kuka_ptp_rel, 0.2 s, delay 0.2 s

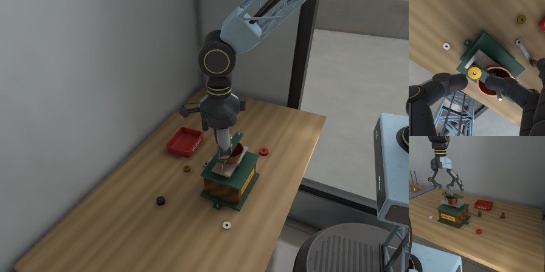R joints -27 18 -9 117 4 45 77, 584 182 214, 0 0 -100, 48 -88 0, 26, tips 0 -26 158, 30 103 172, 0 22 160, -30 103 172. Torso joints 481. Camera 366 763 767, 32 -70 -63, -93 -37 -6

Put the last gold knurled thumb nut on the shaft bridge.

PTP_REL {A1 2.48, A2 1.87, A3 1.37, A4 -1.71, A5 -0.31, A6 -0.22, A7 -8.60}
GRIP(25.8)
SET_thumb({thumb_x 0.0, thumb_y 1.3, thumb_z -0.1})
SET_index({index_x 0.0, index_y 1.9, index_z -2.0})
SET_ring({ring_x 0.0, ring_y 2.6, ring_z -2.1})
